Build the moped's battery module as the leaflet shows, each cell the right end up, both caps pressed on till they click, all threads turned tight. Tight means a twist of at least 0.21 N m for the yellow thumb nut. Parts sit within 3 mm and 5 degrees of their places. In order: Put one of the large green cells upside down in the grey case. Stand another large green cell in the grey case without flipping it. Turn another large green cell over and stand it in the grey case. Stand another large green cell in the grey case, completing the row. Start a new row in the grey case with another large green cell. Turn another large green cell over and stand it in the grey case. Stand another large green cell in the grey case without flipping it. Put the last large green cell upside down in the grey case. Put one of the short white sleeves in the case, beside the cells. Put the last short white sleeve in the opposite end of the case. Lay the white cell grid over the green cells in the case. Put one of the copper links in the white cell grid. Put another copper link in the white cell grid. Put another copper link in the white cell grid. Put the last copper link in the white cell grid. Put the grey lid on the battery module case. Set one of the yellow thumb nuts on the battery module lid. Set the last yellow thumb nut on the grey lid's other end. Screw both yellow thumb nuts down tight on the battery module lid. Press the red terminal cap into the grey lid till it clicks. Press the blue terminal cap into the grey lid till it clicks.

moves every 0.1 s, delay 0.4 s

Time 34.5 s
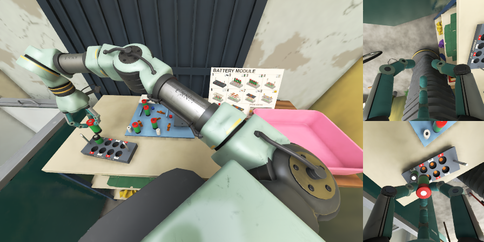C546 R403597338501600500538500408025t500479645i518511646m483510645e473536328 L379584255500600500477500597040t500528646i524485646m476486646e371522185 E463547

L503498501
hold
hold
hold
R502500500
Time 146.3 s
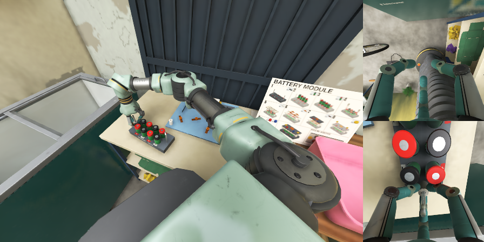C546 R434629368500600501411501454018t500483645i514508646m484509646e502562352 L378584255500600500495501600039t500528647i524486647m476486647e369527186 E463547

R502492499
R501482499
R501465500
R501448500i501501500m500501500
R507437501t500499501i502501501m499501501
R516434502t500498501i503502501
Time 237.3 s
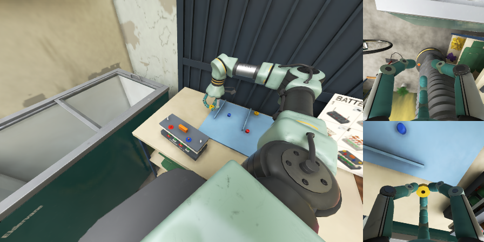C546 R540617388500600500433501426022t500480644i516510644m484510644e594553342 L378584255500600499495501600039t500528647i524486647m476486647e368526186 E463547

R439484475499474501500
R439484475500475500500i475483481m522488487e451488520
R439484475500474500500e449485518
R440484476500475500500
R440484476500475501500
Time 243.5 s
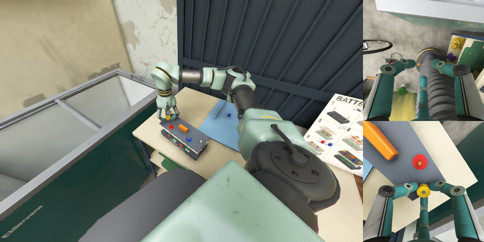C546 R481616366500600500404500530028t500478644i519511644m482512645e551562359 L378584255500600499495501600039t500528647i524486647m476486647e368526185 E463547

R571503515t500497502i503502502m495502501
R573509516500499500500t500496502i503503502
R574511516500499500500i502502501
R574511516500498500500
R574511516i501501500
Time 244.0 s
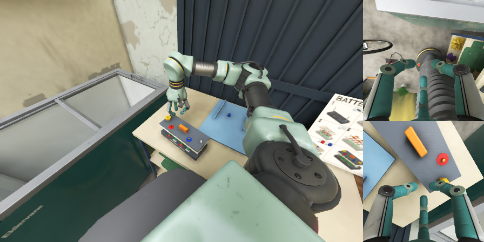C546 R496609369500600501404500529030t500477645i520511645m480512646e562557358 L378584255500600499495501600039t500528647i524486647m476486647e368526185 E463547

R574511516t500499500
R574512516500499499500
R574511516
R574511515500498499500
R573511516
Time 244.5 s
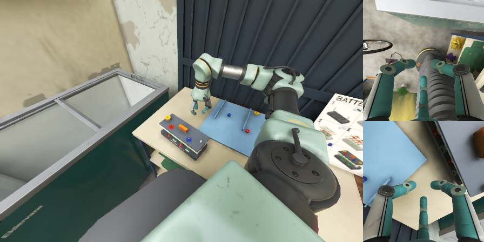C546 R524614376500600500404500527036t500474646i523513646m478513646e586558347 L378584255500600499495501600039t500528647i524486647m476486647e368526186 E463547

R573511515
R573511516500499500500
R574511515
R574511516501499500500
R574511515501499500500
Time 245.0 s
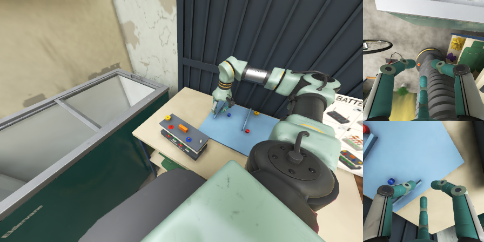C546 R552619383500600500403500525037t500473646i523513646m477513646e602556335 L378584255500600499495501600039t500528647i524486647m476486647e368526186 E463547

R574511516
R574511515500499499500
R573511516501498499500
R573511515
R572510515
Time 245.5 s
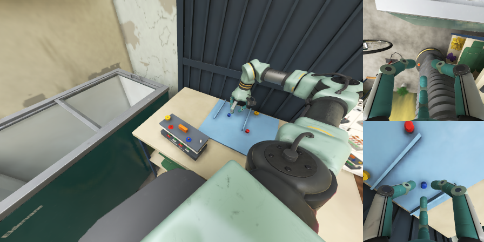C546 R581624390500600500403500524037t500473646i523513646m477513646e610554327 L378584255500600499495501600039t500528647i524486647m476486647e368526186 E463547

R566509513
R555507511500499499500
R540504507
R522502504
hold
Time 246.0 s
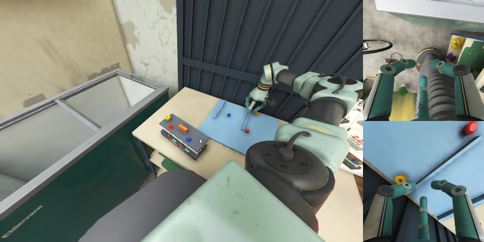C546 R609629397500600500402500522037t500473646i523513646m477513646e610555327 L378584255500600499495501600039t500528647i524486647m476486647e368526186 E463547

hold
R500498499501500500500
hold
hold
R500498498
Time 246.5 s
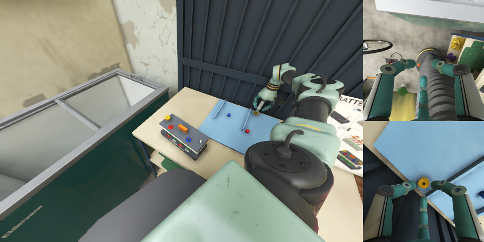C546 R622631399500600500402500521037t500473646i523513646m477513646e605558332 L377584255500600499495501600039t500528647i524486647m476486647e368526186 E463547

hold
hold
R500501498500503500500
R500504498500506500500t500503499i495497499m504498499
R499509498500510500500t500502500i499499500m500500501
R499513498500512500500t500504499i495497498m505497498
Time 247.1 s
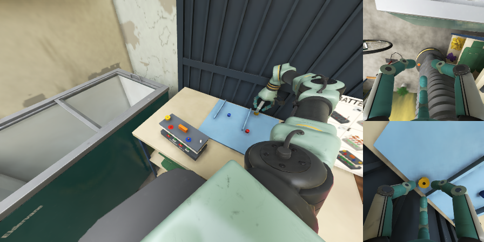C546 R622631400500600500402500521037t500473646i523513646m477513646e605558332 L377584255500600499495501600039t500528647i524486647m476486647e368526186 E463547

R499517498500510500500t500499501i501501501m499500501
R500519498t500499501
R500514498
hold
Ri501500500
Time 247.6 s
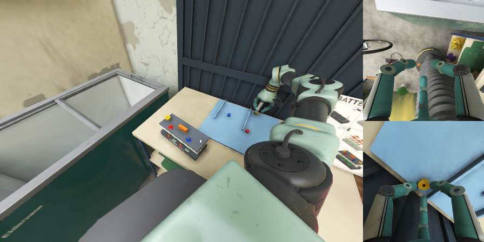C546 R622633399500600500404500529032t500475646i520512646m479512646e605559332 L377584255500600499495501600039t500528647i524486647m476486647e368526186 E463547

hold
hold
hold
hold
R498498498
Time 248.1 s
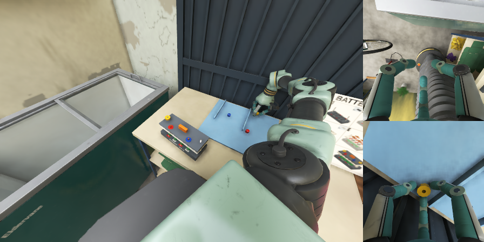C546 R622639399500600500406500534034t500474647i522513647m478512647e604561333 L377584255500600499495501600039t500528647i524486647m476486647e368526186 E463547

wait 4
Rt500502499i498499499m502499499
Rt500508497i490495496m510495496
Rt500504500i497498500m503498500
Rt500505499i494496498m506496498
Rt500513494i483490491m517490491
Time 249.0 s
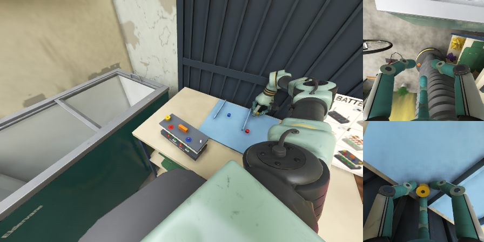C546 R622639399500600500406500534034t500474647i522512647m478512647e604560333 L377584255500600499495501600039t500528647i524486647m476486647e368526186 E463547

Rt500521488i474485482m526485482
R499493498t500518490i477487485m523487485
R498483498t500516492i479488487m520488487
R490471494500496500500
R477462487500490500500i479487487
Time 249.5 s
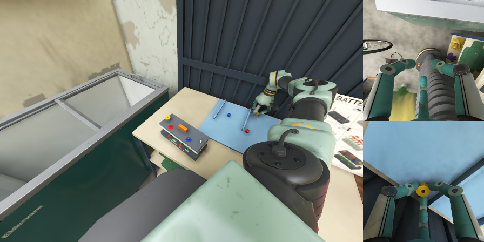C546 R622639399500600500406500534024t500479645i517510645m483509645e604560333 L378584255500600499495501600039t500528647i524486647m476486647e368526186 E463547

R462463479500484500500m521488487
R450470473500479500500
R443478469500476500500
R439484468500475500500
R438486468500474500500
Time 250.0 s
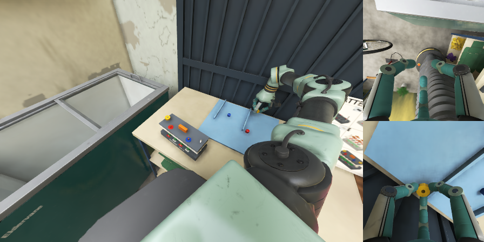C546 R618631397500600500404500529023t500480645i517510645m484509645e607557330 L377584255500600499495501600039t500528647i524486647m476486647e368526185 E463547

R438487468499474501500
R439487467499474501500e504498494
R439487467499474501500e501502499
R439487467500474500500
R438487468500474500500
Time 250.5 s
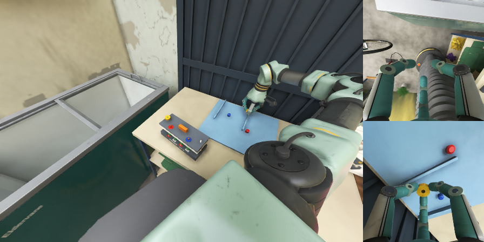C546 R596623386501600501400501497023t500480645i517510645m484509645e615550320 L377584255500600499495501600039t500528647i524486647m476486647e368526186 E463547

R438487468500474500500
R438487468499474501500
R439488467499474501500
R439488467499474501500i479486487m520488488
R439488467500475500500
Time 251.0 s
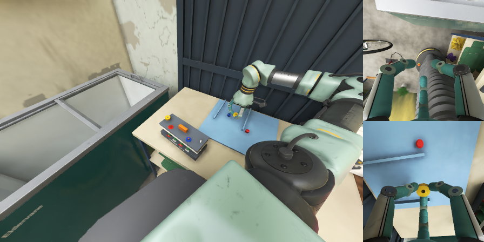C546 R572619374501600501407501463023t500480645i517510645m484509645e616550319 L378584256500600499495501600039t500528647i524486647m476486647e368526186 E463547

R439487468500475500500
R439487468500475500500
R439487468500474500500
R439487468500474500500
R439487468500474501500e449513541
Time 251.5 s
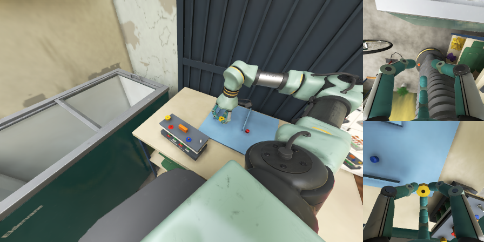C546 R548614361501600500425501433023t500480645i517510645m484509645e610553326 L378584255500600499495501600039t500528647i524486647m476486647e368526186 E463547

R440487468499474501500e441509541
R440488468499474500500
R440488468500474500500
R439487468500474500500
R439487468500474500500
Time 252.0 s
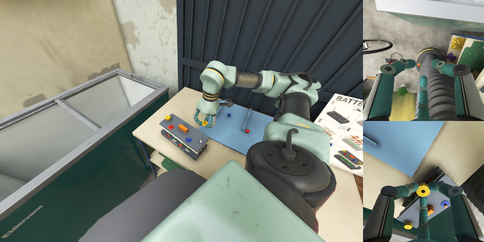C546 R524610349500600501453501412023t500480645i517510645m484509645e595559341 L378584255500600499495501600039t500528647i524486647m476486647e368526186 E463547

R440487468499475500500
R446489471500477500500
R455490475500481501500
R469493482500486501500
hold
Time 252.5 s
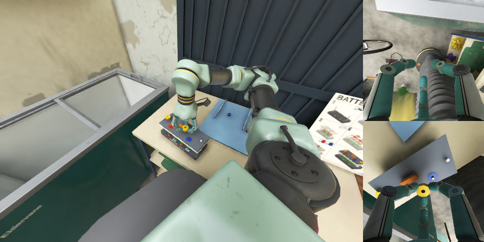C546 R500604337501600500486501401023t500480645i517510645m484509645e569560355 L378583255500600499495501600039t500528647i524486647m476486647e368526186 E463547

R494497495
hold
hold
hold
hold
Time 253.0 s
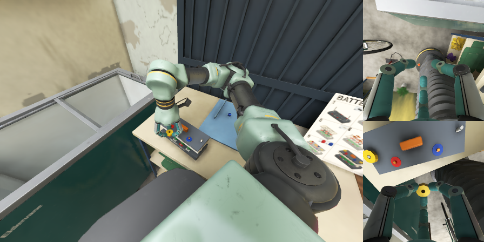C546 R486602329500600500508500400023t500480645i517510645m484509645e547558360 L378583255500600499495501600039t500528647i524486647m476486647e369526186 E463547

hold
R502500501
hold
hold
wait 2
B500500499
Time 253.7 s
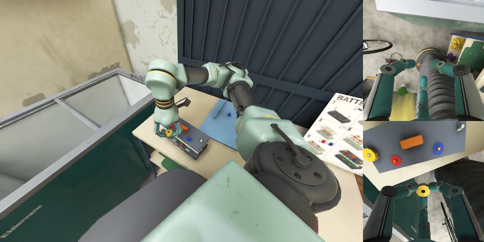C546 R485602329500600500508500400023t500480645i517510645m484509645e546558360 L378583255500600499495501600039t500528647i524486647m476486647e369526186 E463547

B500500491
B500500475
B501500457
B501500442
B501500433
B501500429
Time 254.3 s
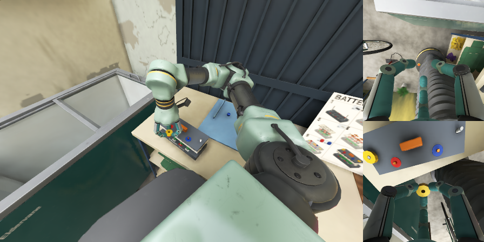C546 R486602329500600500508500400023t500480645i517510645m484509645e546558361 L378583255500600500495500600039t500528647i524486647m476486647e369526185 E463547

B501500432
B501500440
B501500453
B501500470
hold
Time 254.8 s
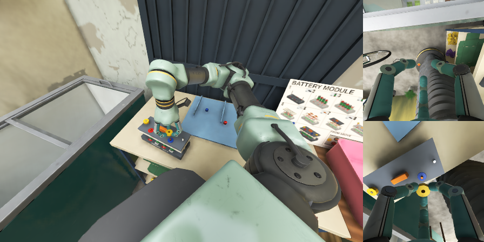C546 R486602329500600500508500400023t500480645i517510645m484509645e543558361 L378583255500600499495501600039t500528647i524486647m476486647e370526182 E463547

hold
hold
hold
hold
hold
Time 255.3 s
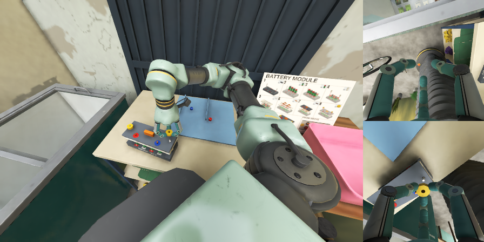C546 R486602329500600500508500400023t500480645i517510645m484509645e547558360 L378583255500600499495501600039t500528647i524486647m476486647e368526185 E463547

R502508500 Le498497503
R503517500
R503524500i478487486m519488489
R503525500
R502522500
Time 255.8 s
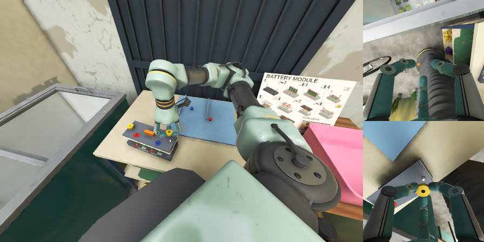C546 R486602329500600500508500400023t500480645i517510645m484509645e547558360 L378583255500600499495501600039t500528647i524486647m476486647e369526186 E463547

R501516500
hold
R501504499
hold
hold
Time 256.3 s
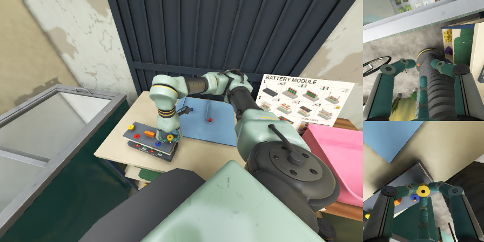C546 R486612330500600500508500400023t500480645i517510645m484509645e548564360 L378585255500600499495501600039t500528647i524486647m476486647e368527186 E463547

hold
hold
L504500504500496500500
L508501510500492500500
L513503519500485500500
L517505525500479500500
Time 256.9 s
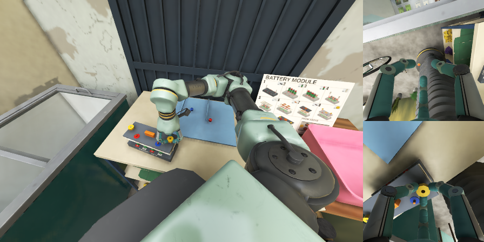C546 R486614330500600500508500400023t500480645i517510645m484509645e549566359 L378585255500600499495501600039t500528647i524486647m476486647e368527186 E463547

L520506530500475500500
L522507532500474500500
L522506533501474500500
L522507533501473500500
Rt501516492i479486486m520489488 L522506533501473500500e502498541
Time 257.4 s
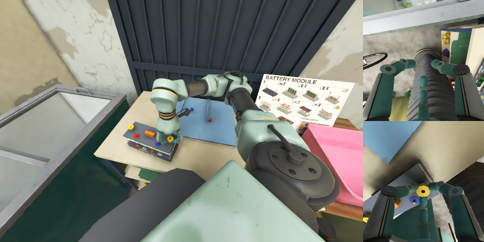C546 R486614330500600500508500400023t500480645i517510645m484509645e549566359 L381586260500600499482501598039t500528647i524486647m476486647e367526191 E463547

L522507532500473500500
L522507532500473500500
L522507532500473500500
L522507533501473500500
L522507533501473501500
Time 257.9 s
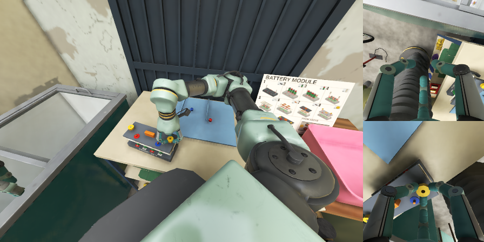C546 R486614330500600500508500400023t500480645i517510645m484509645e549566359 L388589271500600500452501588039t500528647i524486647m476486647e367526206 E463547

L522507533500473500500
L522506533500473500500
L521506532500473500500
L521506532501473500500
L521507532501473500500
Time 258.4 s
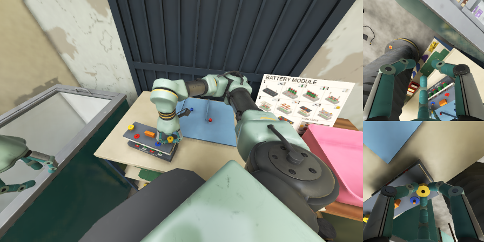C546 R486614330500600500508500400023t500480645i517510645m484509645e549566359 L397592286500600500421501562039t500528647i524486647m476486647e369526222 E463547

L522507533501473500500
L522507533500473500500
L522507532500474500500
L521507532500474500500
L521507532501474501500
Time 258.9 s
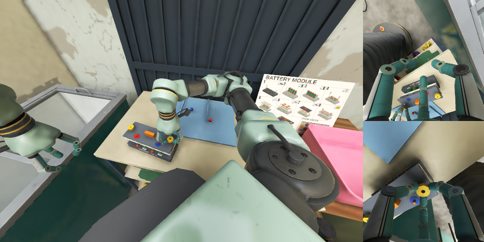C546 R486614329500600500508500400023t500480645i517510645m484509645e549566359 L405595299501600499404501529039t500528647i524486647m476486647e373529236 E463547

L521507532501473501500
L521507532501473501500
L522507532500473500500
L522507532500473500500
L521506532500473500500
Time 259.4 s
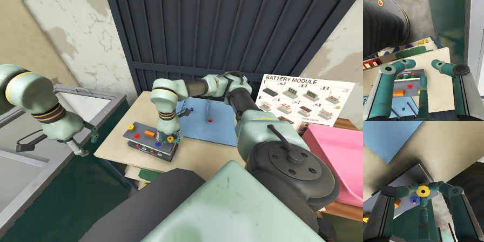C546 R486614329500600500508500400023t500480645i517510645m484509645e549566359 L413598312501600499400501494039t500528647i524486647m476486647e379532251 E463547

L521506532501473500500
L521507532501474500500
L521507532501474500500
L521507532501474500500
L521507532501473500500
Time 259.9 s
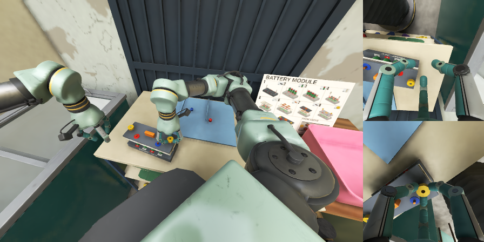C546 R486614329500600500508500400023t500480645i517510645m484509645e549566359 L421601325500600499409500458039t500528647i524486647m476486647e388536263 E463547

L521506531501473500500
L521506530500474500500
L518505526500478500500
L514504521500482500500
L508502512
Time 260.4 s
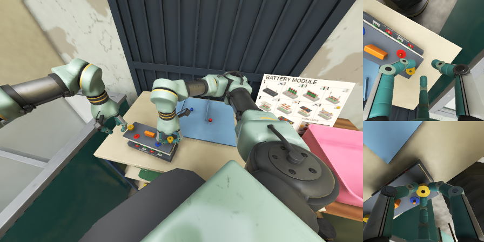C547 R486614329500600500508500400023t500480645i517510645m484509645e549566359 L429605338500600500430500429039t500528647i524486647m476486647e399540274 E463547

L504501505501494500500
hold
hold
hold
L500498498
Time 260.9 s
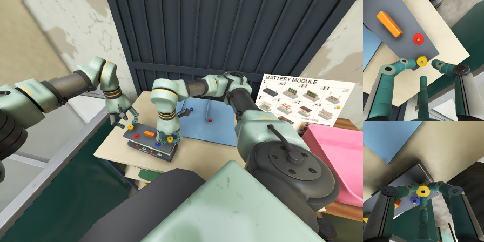C547 R486614329500600500508500400023t500480645i517510645m484509645e548566359 L435607349501600499453499412039t500528647i524486647m476486647e411544282 E463547

hold
L500499498
L501505498
L501512497500500501500
L501518497
L501521497
L501520498
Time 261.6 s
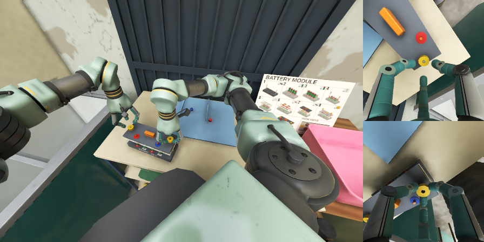C547 R486614329500600500508500400023t500480645i517510645m484509645e548566359 L436607349501600500455500411039t500528647i524486647m476486647e411544283 E463547

L501519497
L501512498
hold
hold
hold
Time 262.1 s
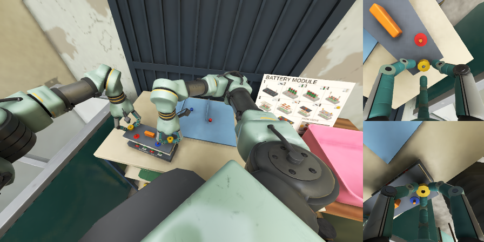C547 R486614329500600500508500400023t500480645i517510645m484509645e548566359 L436614349500600500455500411039t500528647i524486647m476486647e411548283 E463547

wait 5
Rt501520490i475485483m525487484 Lt500495500i496502500m505503500
Rt501521489i474484481m526486483
Rt501521489 Lt500495500i496503500m505503500
Rt501521489 Lt500495500i496503500m504502500
Ri474483481 Lt500496498i495503498m506503497
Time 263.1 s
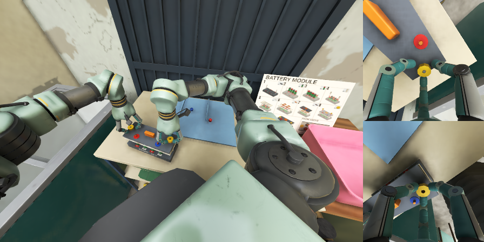C547 R486614329500600500508500400023t500480645i517510645m484509645e548566359 L436617349500600500455500411039t500528647i524486647m476486647e411550283 E463547

Lt500491496i488506494m513508493
L501499499
Lt500490496i489506495m513508493
R501501499 Lt500488495i488507494m515509492
R501504499 Lt500487494i487508493m517510491
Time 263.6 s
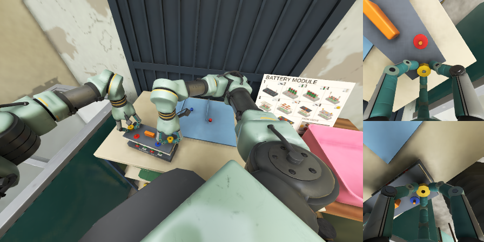C547 R486614329500600500508500400023t500480645i517510645m484510645e548566359 L436617349500600500455500411027t500522647i518490646m481489647e411550283 E463547

R501507500 L501498498501512500500
R501509500 L501498498500533500500m516509491
R500508500500512500500 L501498498500554500500t500486494i485509492m518511490
R500505500500533500500 L501498498500567500500t500484492i483511490m521512488
R501502500500554500500 L501498499500572500500t500488494i488509493m517509491
R501501500500568500500 L501498499500573500500t500486494i487509493
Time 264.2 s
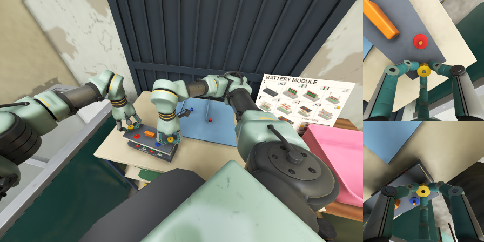C547 R486615329500600500508500400022t500480645i517510645m484510645e549566359 L436617349500600500453500411024t500521646i516491645m482490646e411551283 E463547

R501501500500573500500 L501498499500573500500t500485493i485510491m520510489
R501501500500575500500e498517497 L500498499500573500500t500482491i482512489m522511487
R501501500500575500500 L501498499500574500500t500481490i480512487m523512486
R501501499500575499500 L501498499500574500500i480512488m522512487
R501501499500563500500t501519489m524483483 L501497499500574500500t500481491m521513487
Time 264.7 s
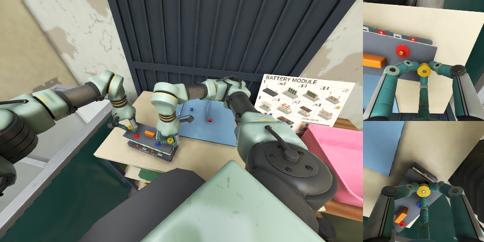C546 R486617330500600500465500406022t500481645i517510645m485511645e549571358 L436617349500600500404500474023t500521646i516491645m483491646e411548284 E463547

R501501499500542500500 L501497499500573500500
R501501499500522500500 L501497499500573500500
L501498499500574500500
L502497499500574500500
L502497499500574499500
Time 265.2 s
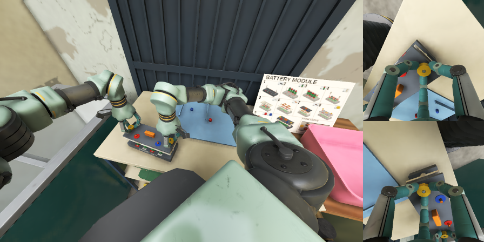C546 R486617330500600500403500477022t500481645i518510645m486511645e547578357 L436617349500600500425500566023t500521646i517491645m484491646e412546283 E463547

L502497499500574500500t500483491m519513487
Rt501520489i472484480m522483483 L502497499500573499500
L502497499500573500500
L502497499500573500500
L502497499500574500500
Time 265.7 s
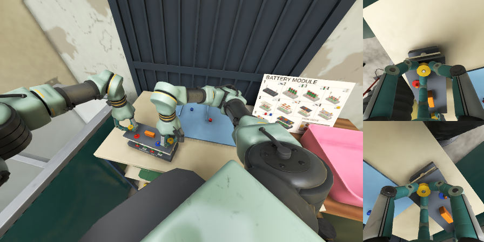C546 R486617330500600500400500495022t500480645i518509645m486510645e547579356 L436617349500600500514500599023t500520646i517491646m484490646e413544284 E463547

L502497499500574500500t500483492i480514487m521514487
Rt501520490i472485481 L502497498499574500500
Rt501520490 L502497498499574500500
Rt501520490 L502497498499574499500
Rt501520490m522483484 L502497498500573499500
